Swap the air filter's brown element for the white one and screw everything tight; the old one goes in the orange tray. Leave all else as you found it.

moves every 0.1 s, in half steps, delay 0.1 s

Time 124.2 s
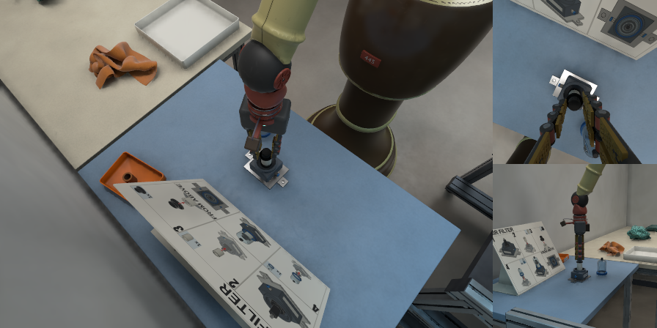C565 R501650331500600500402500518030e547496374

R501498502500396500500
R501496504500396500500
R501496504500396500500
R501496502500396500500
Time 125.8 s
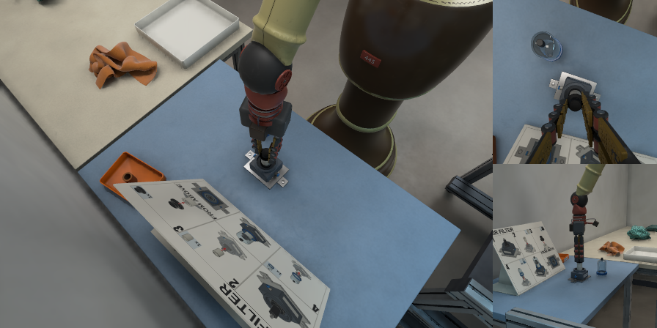C565 R502650331500600500594500466023e548496373

R501496502500504500500
R501496502500516500500
R501496502500532500500
R501496502500550500500
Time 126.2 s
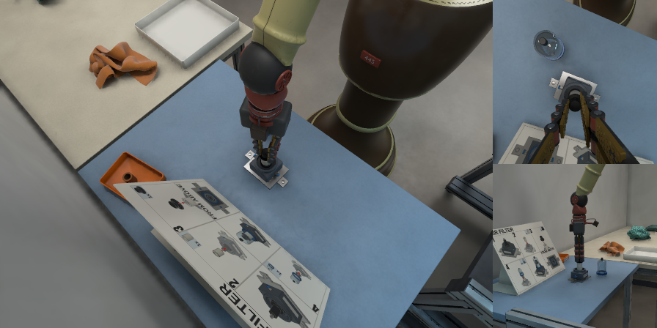C565 R502650331500600501593500462020e548496373

R501496502500574500500
R501496502500592500500
R499496502500600500500
R499496502500600500500
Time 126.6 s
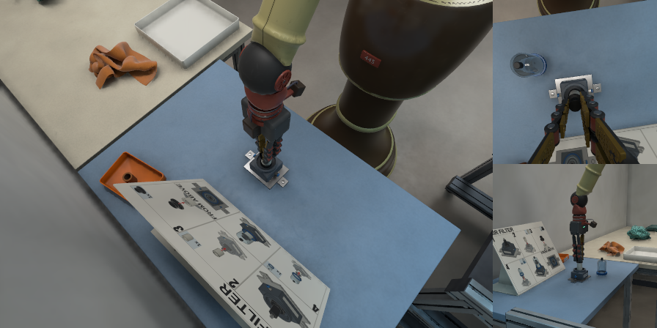C565 R502650331500600501558500418020e548496373

R499496502500600500500
R499496502501600502500
R499496502501592502500
R499496502500580500500
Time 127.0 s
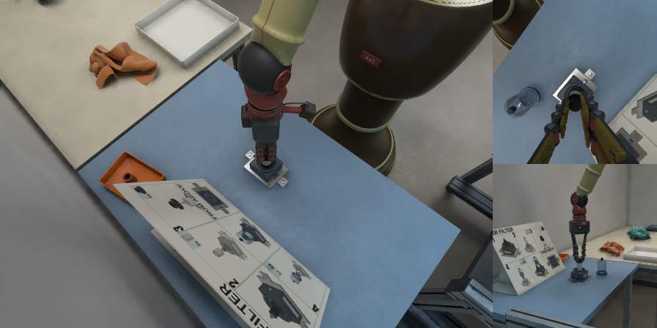C565 R502651331500600500489500401020e547496373

R499496502500564500500
R499496502500548500500
R499496504501534502500
R499496504501524502500
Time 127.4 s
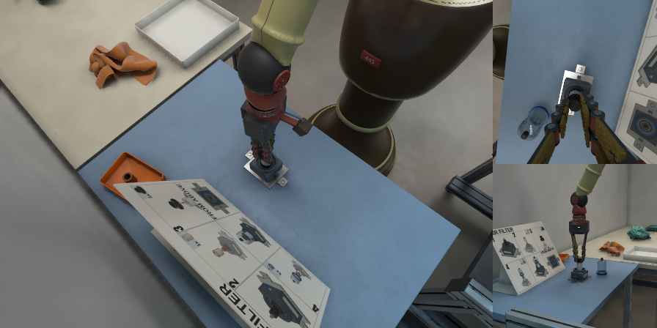C565 R502651331501600500449501414020e547497373

R499496504500514500500
hold
hold
R499496502499500502524
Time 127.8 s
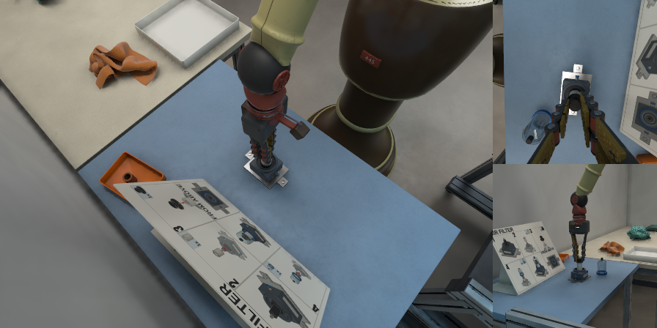C565 R502651331501600500442501419020e547497373

hold
hold
hold
hold
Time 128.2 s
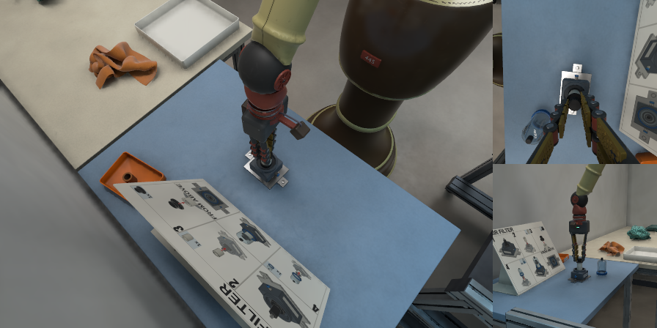C565 R501650331500600500442500419026e547496374

R503496503500498500500
R503482503500490500500
R502466506500480500526
R501454510500472500500
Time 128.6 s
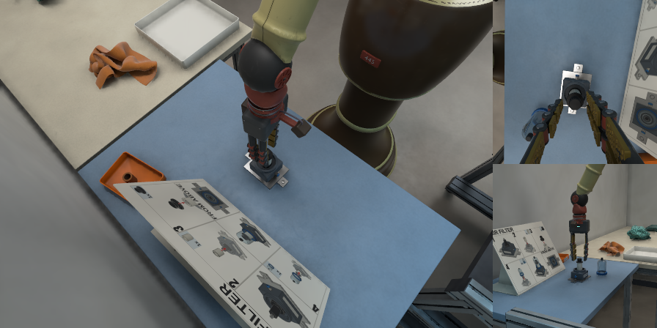C565 R502648331500600500446500416045e548496374

R500456521500466500500
R497466538500462500500
R497480559499462498500
R496490572499462498500
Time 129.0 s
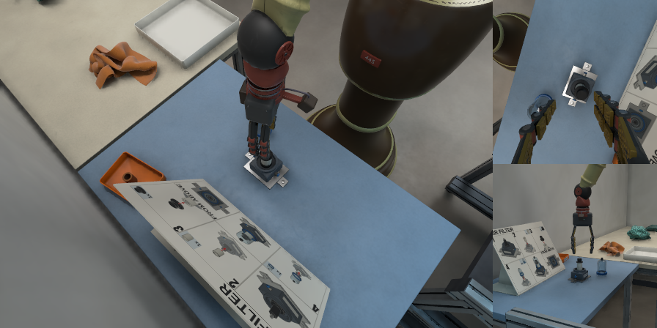C565 R501641336500600500469500405070e551489378

R496496578500462500500
R498500580502462499500
R498500578502462499500
R498506563501464502500
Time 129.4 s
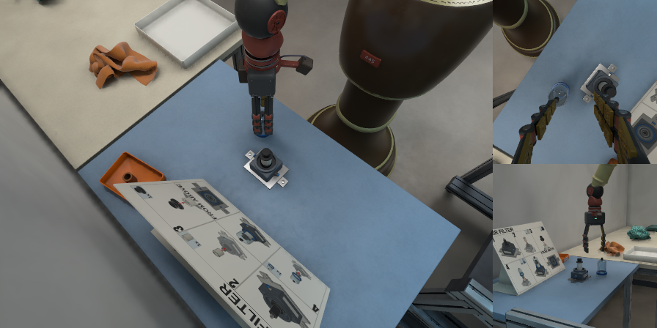C565 R501641352501600500496500400070e550485387

R500516550501466502500
R501524531502472499500
R500524515502480499500
R499514504500490500500
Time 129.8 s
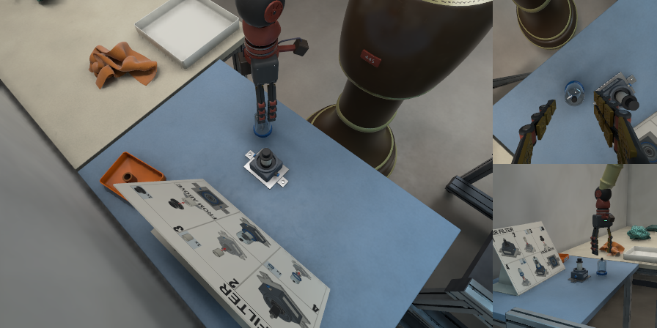C565 R501645361500600500519500402070e547486391

hold
R502496501
hold
hold
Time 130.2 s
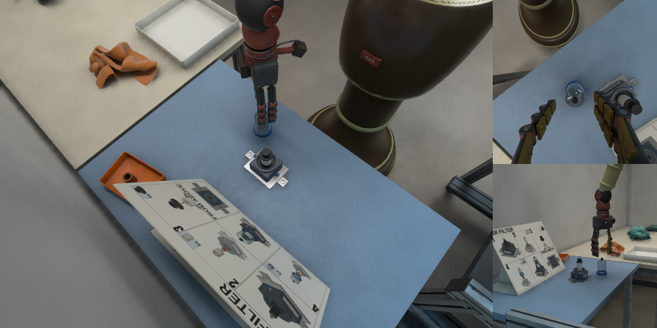C565 R501646361500600500522500402070e546487391

hold
hold
hold
R502496501
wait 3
R501512502500490500500
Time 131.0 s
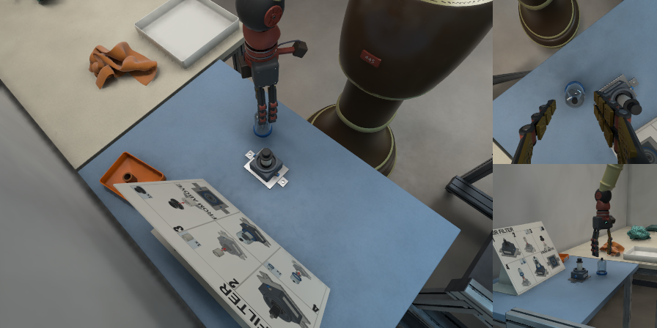C565 R501646361500600500521500402070e546487391

R501526502500482500500
R501542502500474500500
R498550501501468502500
R501556502501466502500
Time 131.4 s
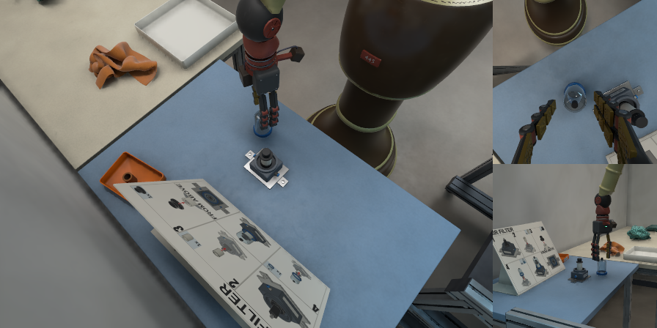C565 R501653361501600500535500406070e544491389

R501552502498468501500
R501540502498472501500
R501528504500480500500
R501514502501490502500
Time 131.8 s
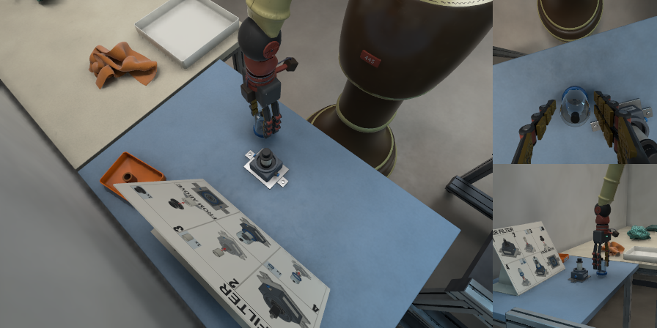C565 R500664361501600500555500417070e539499386

hold
R502496501498500501500
hold
hold
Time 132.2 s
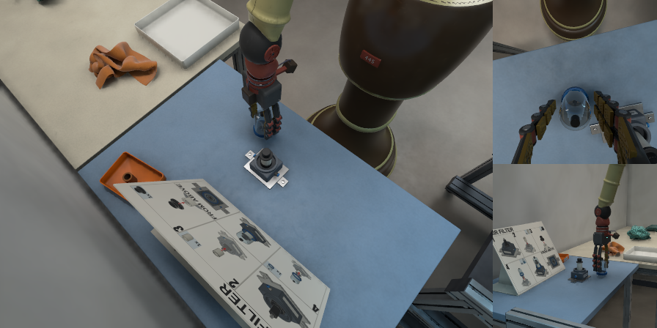C565 R500665361500600500557500418070e538501385

R500498500500500500460
R500498500500500500460
R501496502500500500460
hold
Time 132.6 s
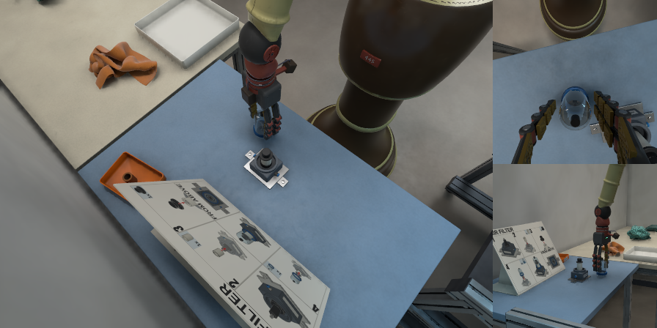C565 R500665361500600500557500418070e538501385

hold
R502498501500500500460
R502498499500500500460
R502498499500500500460
